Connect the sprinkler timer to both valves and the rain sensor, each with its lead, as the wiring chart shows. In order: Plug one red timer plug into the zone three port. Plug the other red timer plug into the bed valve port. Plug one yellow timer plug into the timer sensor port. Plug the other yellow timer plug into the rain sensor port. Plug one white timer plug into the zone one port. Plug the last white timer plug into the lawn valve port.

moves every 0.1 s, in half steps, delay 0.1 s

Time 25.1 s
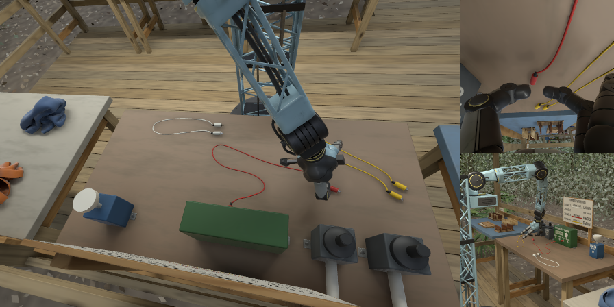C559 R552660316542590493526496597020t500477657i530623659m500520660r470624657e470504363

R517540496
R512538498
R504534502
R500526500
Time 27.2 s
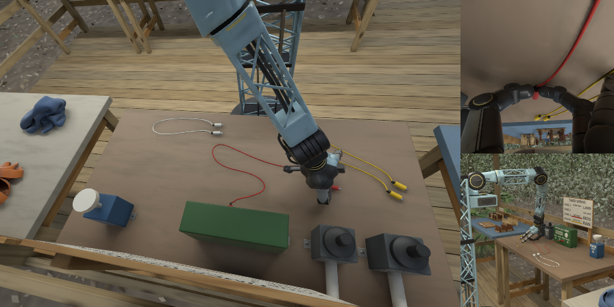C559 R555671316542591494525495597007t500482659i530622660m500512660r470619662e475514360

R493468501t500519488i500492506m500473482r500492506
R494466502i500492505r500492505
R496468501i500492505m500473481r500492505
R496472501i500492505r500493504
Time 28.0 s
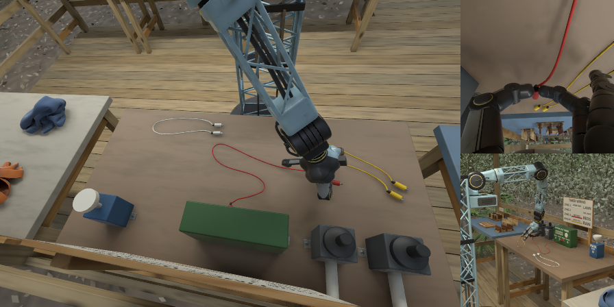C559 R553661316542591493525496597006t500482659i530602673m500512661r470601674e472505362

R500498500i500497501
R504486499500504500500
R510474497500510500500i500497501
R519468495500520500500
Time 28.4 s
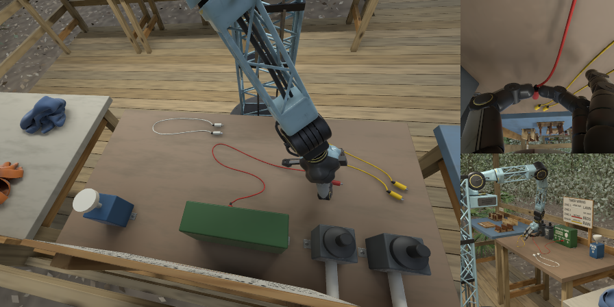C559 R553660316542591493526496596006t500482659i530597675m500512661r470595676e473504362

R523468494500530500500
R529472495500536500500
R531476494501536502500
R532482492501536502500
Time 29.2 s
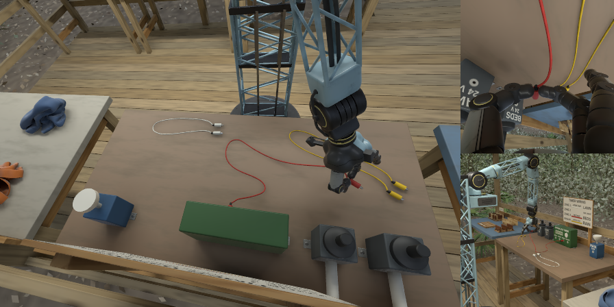C559 R566650312533590473571495570006t500482659i530595676m500512661r470595676e512481360

R533496489498538501500e601486511
R531500488498538501500e604492515
R531502488500536503500e610494520
R533504487500536503500
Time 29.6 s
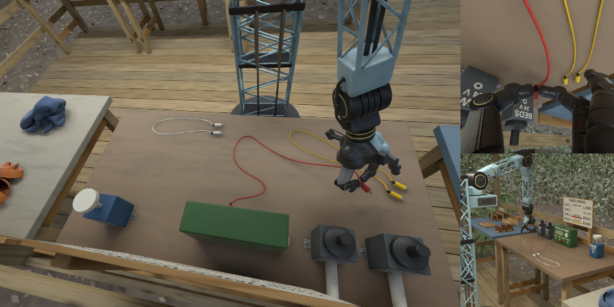C559 R571650309525590466586495550006t500482659i530595676m500512661r470595676e527479362

R532506485500538503500
R530510484501538502500
R531514481501538502500
R528520478500538503500
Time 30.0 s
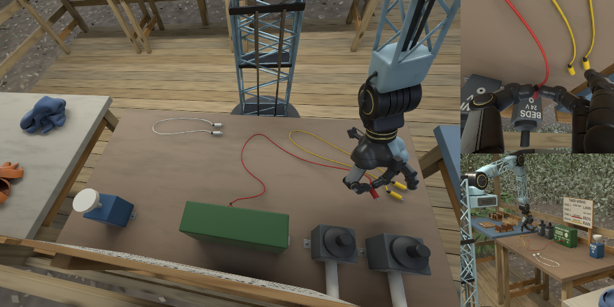C559 R578651305515591461597495524006t500482659i530595676m500512661r470595676e549480366

R527520473500538503500
R525526467500536503500
R521530463498532501500
R515528468498520501500
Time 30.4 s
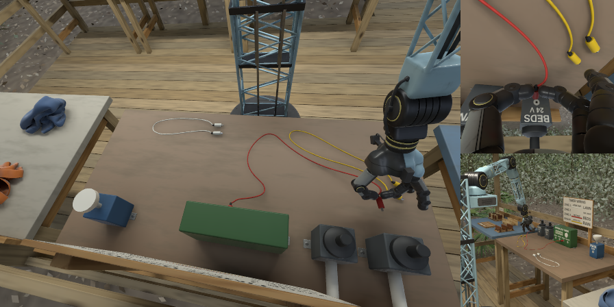C559 R583656299503591459600495496006t500482659i530595676m500512661r470595676e573487374

R507522474498510501500
R502514486
hold
hold
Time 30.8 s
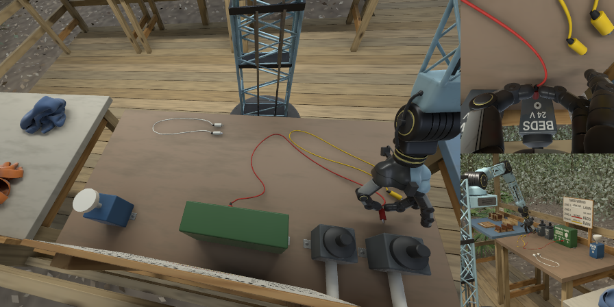C559 R585661293498591458599495485006t500482659i530595676m500512661r470595676e583496377

hold
hold
hold
R497500500
hold
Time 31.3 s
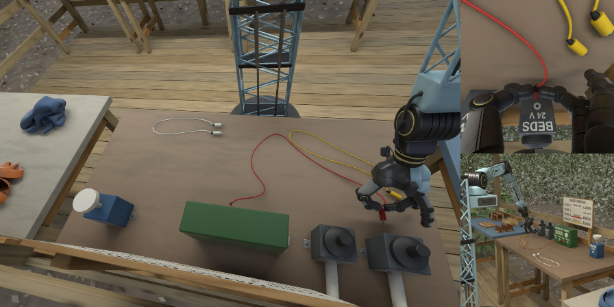C559 R585661293498591458599495486006t500482659i530595676m500512661r470595676e583496377

hold
hold
R502496486
R503494472
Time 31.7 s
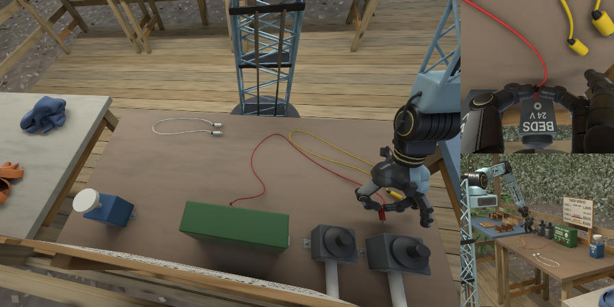C559 R585661293498591458599495486006t500482659i530595676m500512661r470595676e582496377

R504496466501500502500
R504498466
R502498473
R498498478
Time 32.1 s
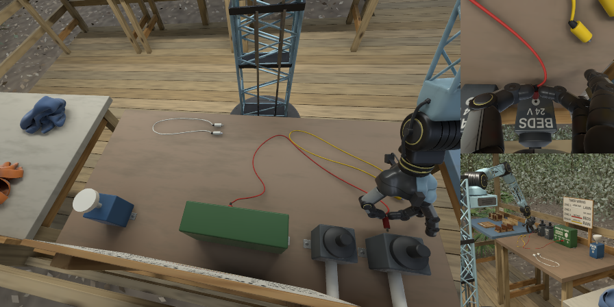C559 R585660286498591458599496486006t500482659i530595676m500512661r470595676e584500378

R496500485
R498502491
R499502493
R498500491
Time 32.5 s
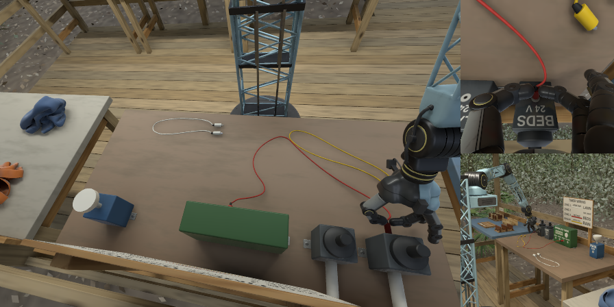C559 R585660283498591458599496486006t500482659i530595676m500512661r470595676e583502377

R498498488
R498498488
R497498487
R498498484
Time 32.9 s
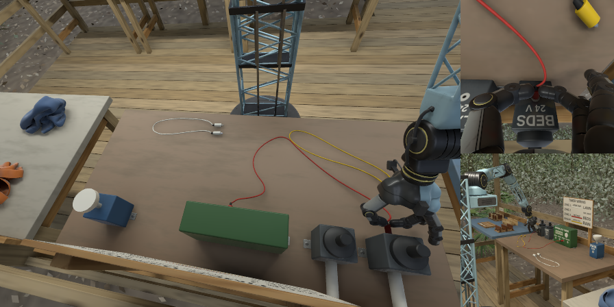C559 R585660282498591458599496485006t500482659i530595676m500512661r470595676e583503377

R498498484
R498498481
R498498481
R498498484
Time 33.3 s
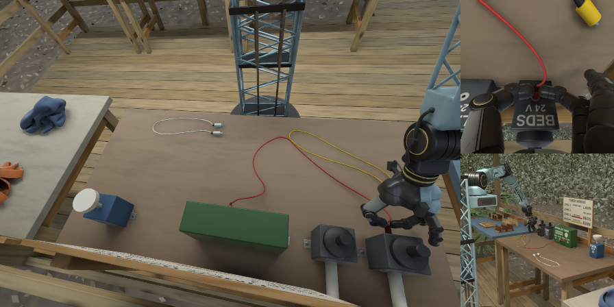C559 R585660281498591458599496485006t500482659i530595676m500512661r470595676e583503377

R497498487
hold
hold
R498498491
R499498498
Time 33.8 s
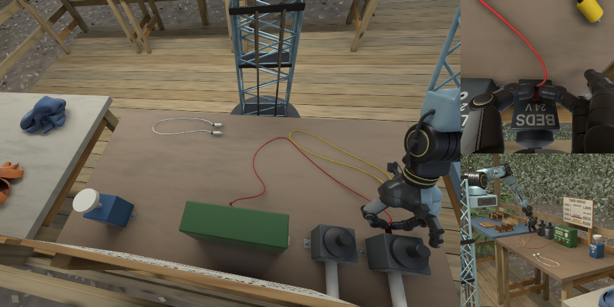C559 R585660281498591458599496485007t500483659i530595676m500512661r470595676e583503376

R500500503
R499500506
hold
hold
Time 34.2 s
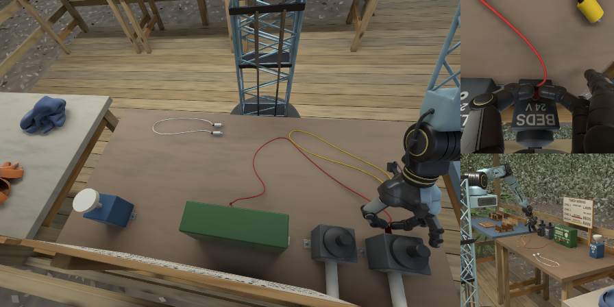C559 R585660281498591458599496486006t500483659i530595676m500512661r470595676e583503376

R498500497
R498500491t500514491m500478486
Rt500505497m500492496
R499500496t500499500m500500501
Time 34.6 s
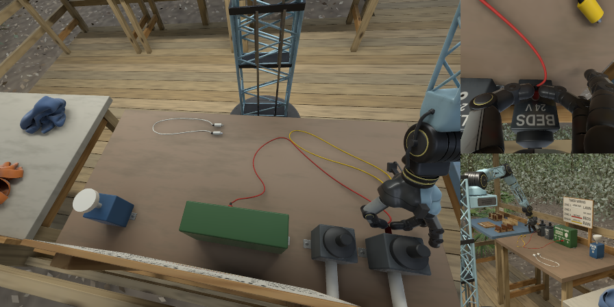C559 R585660281498591458599496486006t500483659i530595676m500512661r470595676e583503376

Rm500501500
R500500500t500499500
Rt500498500m500502500
Rt500496500m500504500
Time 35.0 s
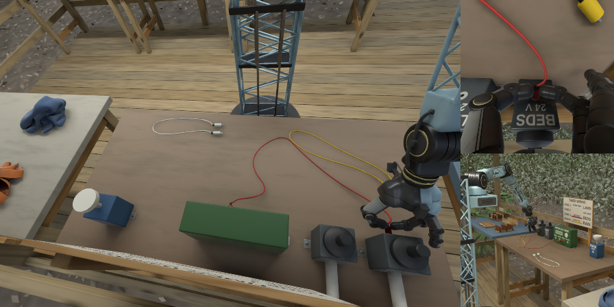C559 R585660281498591458599496486008t500482659i530595676m500513661r470595676e583503376

Rt500493500i500510495m500507500r500510495
Rt500495499i500517491m500507499r500517491
Rt500498499i500517490r500519489
Ri500516489r500516489
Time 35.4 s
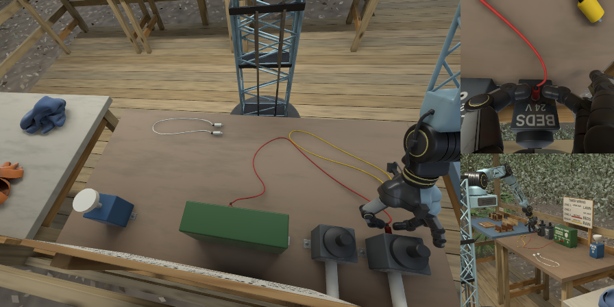C559 R585660280498591458599496486020t500476659i530607670m500519661r470606671e583503376

R500498500i500514489r500512491
Rr500510491
Rt500501500i500507494r500507494
hold
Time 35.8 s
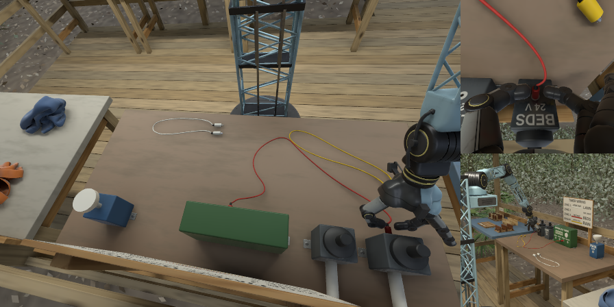C559 R585660280498591458599496486021t500477658i530622659m500521660r470621660e583503376

Rr500503498
hold
R502490506i500501500
R503476513502498499500
R504462525502490499500
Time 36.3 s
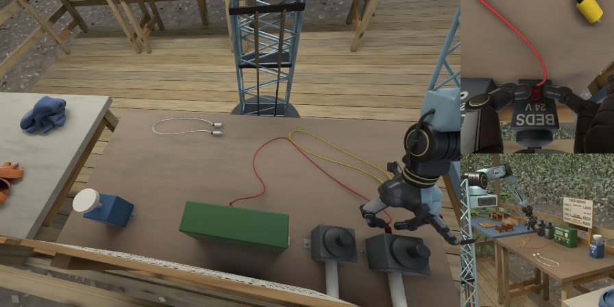C559 R585659281498591458599496486020t500477658i530625657m500521660r470625657e583502377

R503456533500478500500
R507458538500468500500
R510466538500464500500
R510476535502464499500
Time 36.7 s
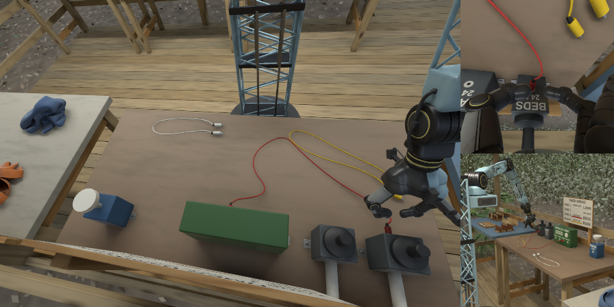C559 R587651287504591458600496500020t500477658i530625657m500521660r470625657e575489375

R511484533502464499500
R510490528502464499500
R510496528502464499500
R508500527500462497500
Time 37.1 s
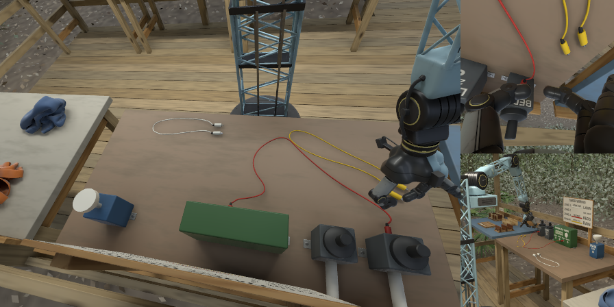C559 R589647295514591461596497527020t500477658i530625657m500521660r470625657e560481370

R508502527500462497500
R507506525502464499500
R507510525502464499500
R509514524502464499500
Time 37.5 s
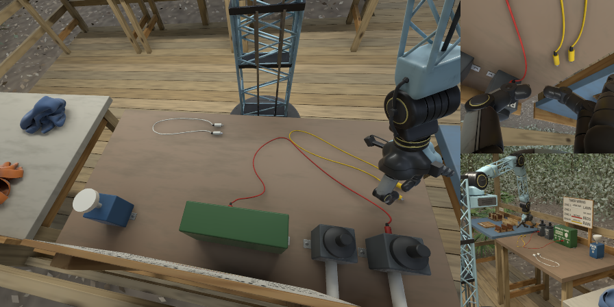C559 R592647300525591466585497553020t500477658i530625657m500521660r470625657e546481365

R506516523500464497500
R506520523500462497500
R507524522502462499500
R507528518502466499500
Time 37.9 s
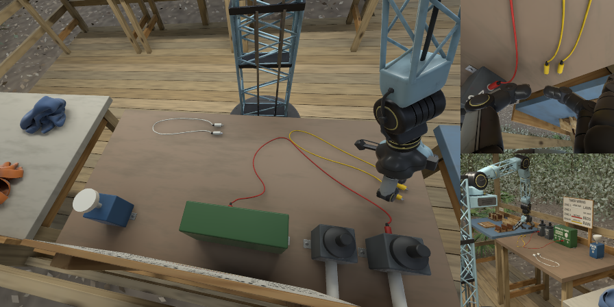C559 R594651307534591475564497577020t500477658i530625657m500521660r470625657e530488360

R505532519500468497500
R502532516500474497500
R502528512502484499500
R502520509502492499500
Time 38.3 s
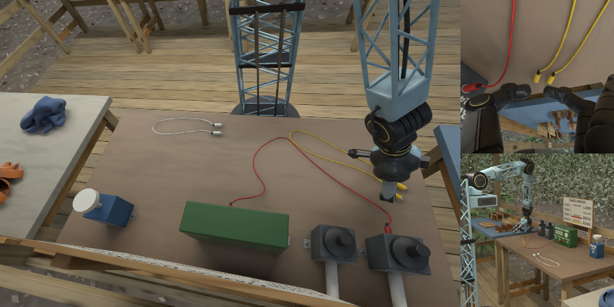C559 R595658310539591484546496589020t500477658i530625657m500521660r470625657e521497356

R502508503
R500502500
hold
hold
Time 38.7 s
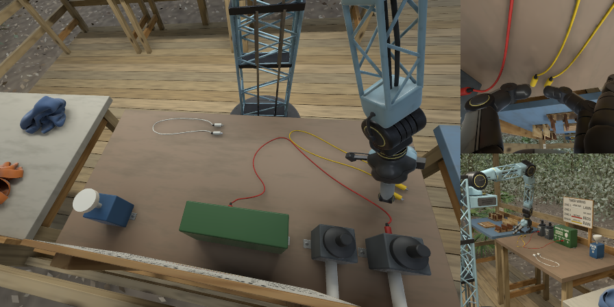C559 R596660311540591485544496590020t500477658i530625657m500521660r470625657e520498356

R506508498500496500500
R513518494500492500500e508524497
R519528492500490500500
R524532491500488500500
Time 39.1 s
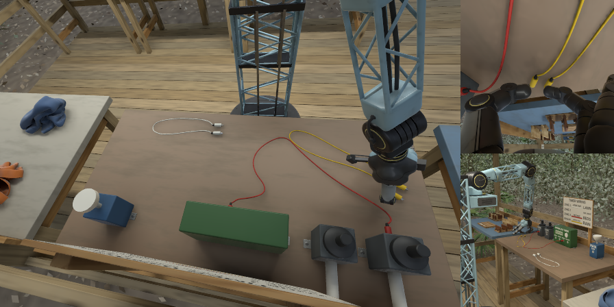C559 R598662310540591486541496591020t500477658i530625657m500521660r470625657e521503355

R516532495
R506528498500496500500
R503522500
R500520500
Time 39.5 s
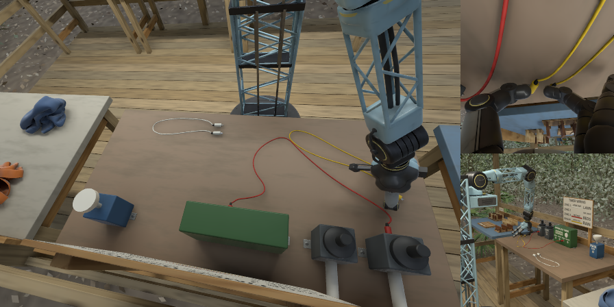C559 R601669309540591489536495593020t500477658i530625657m500521660r470625657e522509355

R500512500
R498506501
hold
Rt500502500m500498500
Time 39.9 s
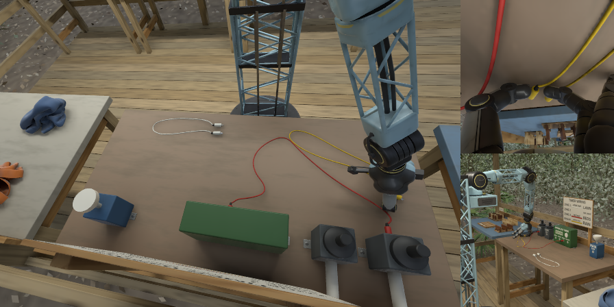C559 R601672309541591489536496593020t500477658i530625657m500521660r470625657e522512355

R500500500t500505500m500495500
hold
Rt500504500m500495500
Rt500504500m500495500
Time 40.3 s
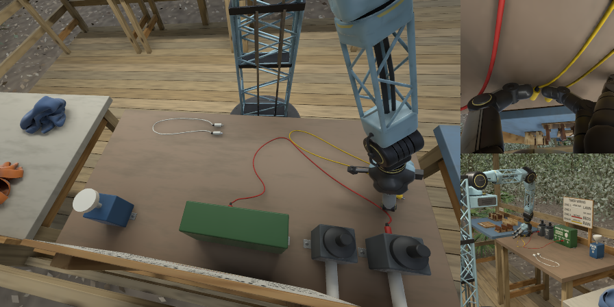C559 R601672309541591489536495593013t500481658i530625657m500517660r470625657e522512355

Rm500495500
Rt500504500m500495500
Rt500501500m500498500
Rt500506496i500498502m500489494r500498502
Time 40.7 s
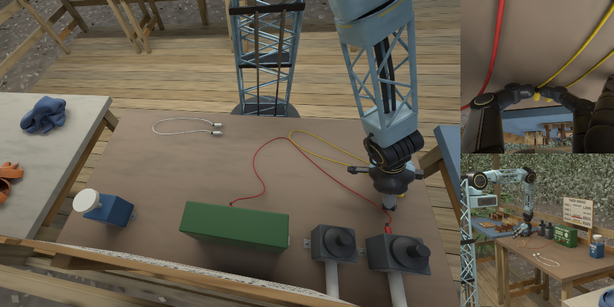C559 R601671309541591489536496593007t500484659i530625657m500514661r470625657e522512355

Rt500512492i500495505m500479487r500495505
R500498500t500517488i500491508m500472480r500491508
R498488501t500516490i500491508m500474483r500491507
R496476501t500517489m500473482r500492506
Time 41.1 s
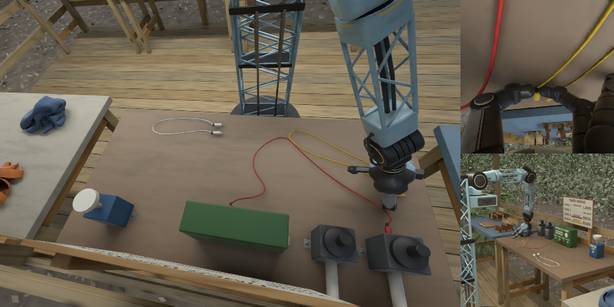C559 R601670309541591489536495593006t500483659i530619662m500513661r470617663e522511355

R493468501t500518488i500491507m500472481r500492506
R493464501t500516490i500492506m500476485r500492505
R492468503t500512492i500492505m500481489r500492505
R494472502t500510494i500495503m500486492r500492505
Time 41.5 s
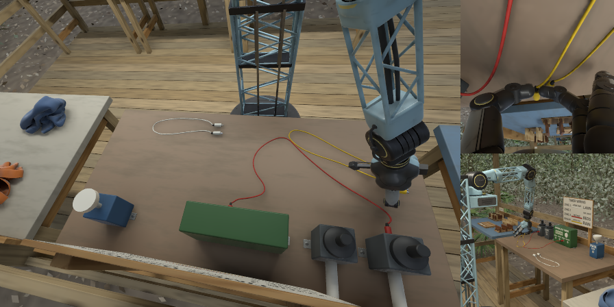C559 R600664309541591489536496593006t500483660i530610669m500512661r470609669e521506355

R497484502i500498501r500492504
Ri500497502
hold
Rt500510493r500496502
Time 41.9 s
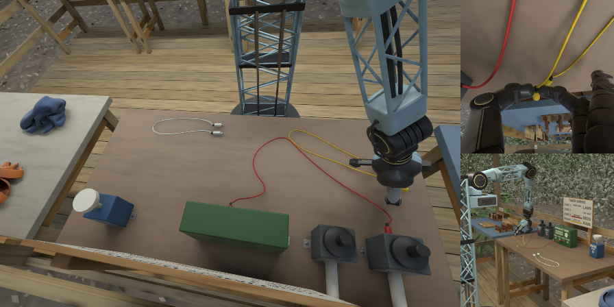C559 R599662310541591489536496593006t500483660i530605672m500512661r470599674e520503355

R497498500i500500499r500495502
R486488501500502500500
R470478501500506500500i500501499
R444470504500514500500i500495502
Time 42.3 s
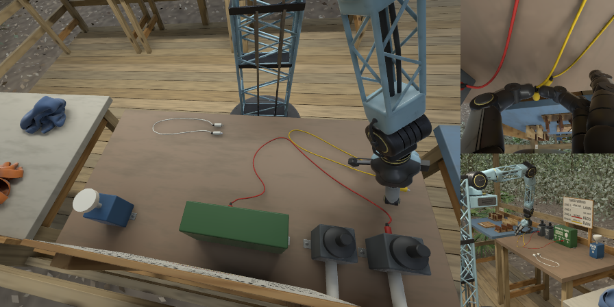C559 R597660310540591488537496593006t500483660i530603672m500512661r470595676e519501356

R421470507500522500500
R407472508500526500500t500511493m500484491
R399478509500528500500t500513492i500495502m500482489
R398482510500528500500t500514491m500479487
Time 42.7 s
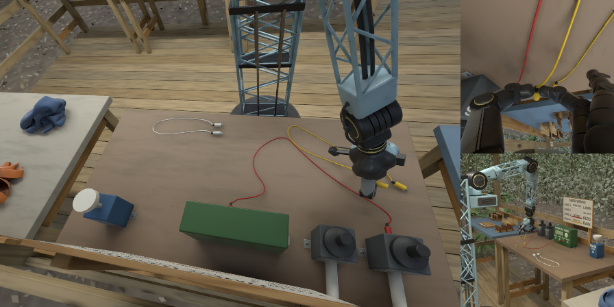C559 R577653312537591480555496584006t500483660i530598675m500512661r470594676e508488358

R398486510503528500500t500516489m500477485
R397488508501528502500t500517488m500475483
R395492507500528500500t500519487m500473481e442476513
R395492507500526500500e437482514
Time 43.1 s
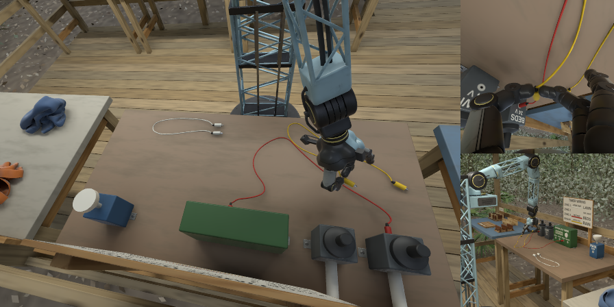C559 R557651314533591474569496572006t500483660i530595676m500512661r470594676e500483361

R397494508501526502500e440484515
R398496507501528502500e443486515
R397498505500528500500e444488516
R396500504500526500500e442492518
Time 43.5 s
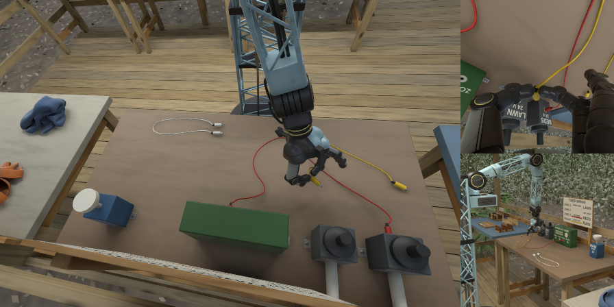C559 R534650316527591468583495556006t500483660i530595676m500512661r470594676e486479364

R394502505501526502500e445492518
R396504504501528502500t500518487i500498501m500475483
R397504503500528500500i500499501m500474482
R396506501500528500500t500519486m500473481
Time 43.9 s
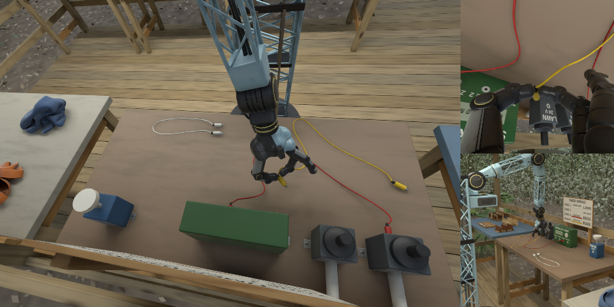C559 R511650317520591463592495538006t500483660i530595676m500512661r470594676e474478368

R395508499500528500500t500518487i500499500m500475483
R398512497500528503500m500474483e448510518
R398514494500526503500t500519486m500473481e452512517
R399516491500526500500i500501500e458514515
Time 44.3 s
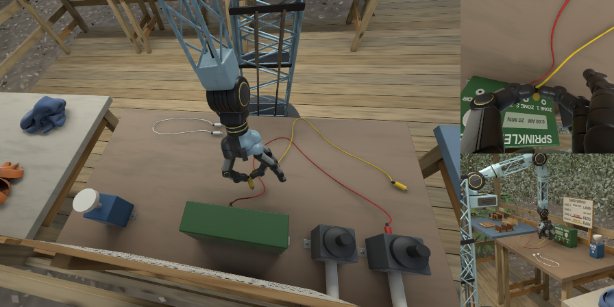C559 R488652317511591460598496518006t500483660i530593677m500512661r470594676e462479373

R400518487500528500500t500516488i500500501m500477485r500499501e462518513
R407524482501528502500t500513491i500498501m500482490r500497501e468526508
R419528478501522502500t500515490i500498501m500480488r500499501e478530502
R443526476498514501500t500516489i500500499m500478486e488528497
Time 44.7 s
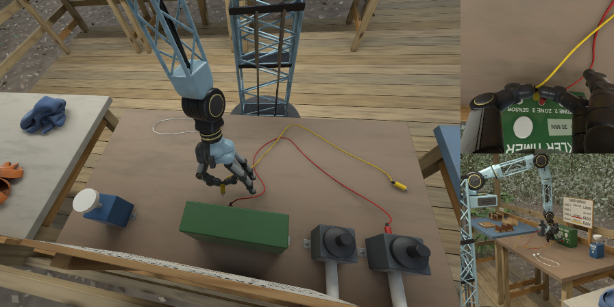C559 R467657315503591459600495498006t500483660i530593677m500512661r470593677e453483376

R467518481498506501500t500518487i500502499m500475483r500502499e495520497
R485510491t500519486m500473481
Rt500516488i500500501m500477485r500499500
Rt500514491i500496502m500481489r500496501
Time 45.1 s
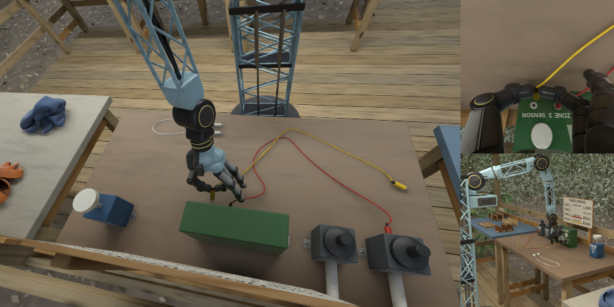C559 R460661311501591459600496493006t500483660i530594676m500512661r470594677e450488376

Rt500511493i500496501m500485492r500497501
R499498498i500499500r500499500
R496498488i500502499r500502500
R493496478502502499500
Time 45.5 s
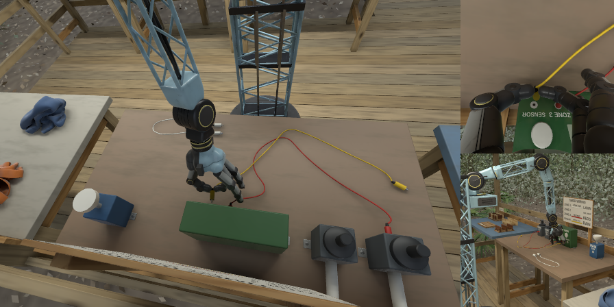C559 R460660311501591459600496493006t500483660i530591678m500512661r470591677e451488376

R494498474
R496498475
R497500480i500502499r500501499
R498500484
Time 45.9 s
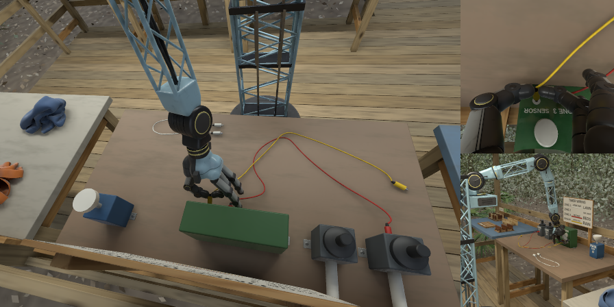C559 R458660305501591459600495493006t500483660i530593677m500512661r470593677e452489375

R498502488
R500502490
R501502492
R503500490t500512493m500484491
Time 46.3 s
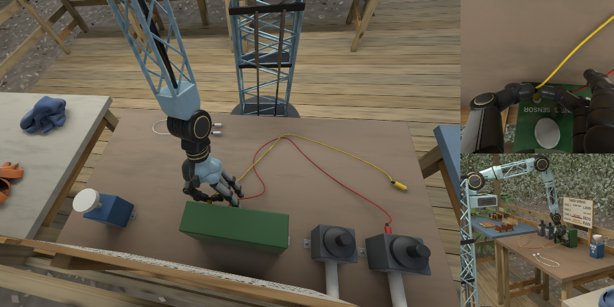C559 R458660303501591459600495493006t500483660i530594676m500512661r470594676e453490374

R508498488t500513492m500481489
R514498486t500515490m500479486
R513498484t500517489m500477485
R509498485t500518488m500474482
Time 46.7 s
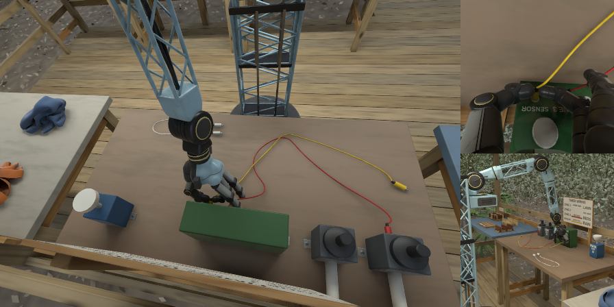C559 R459660302501591460600495492006t500483660i530594676m500512661r470594676e455490373

R505498483t500520487m500472480
R503498482
R502498480
R500500484
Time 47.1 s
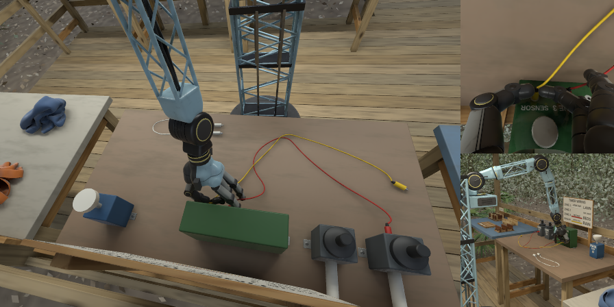C559 R459660301501592460600495492006t500483660i530594676m500512661r470595676e456490373

R502498486
hold
hold
R503498490
R502498496
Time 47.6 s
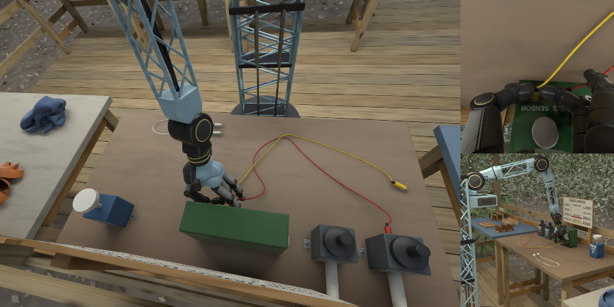C559 R459660301501591460600495492006t500483660i530594676m500512661r470595676e455491373

R503498500
R502498503
hold
R502500503
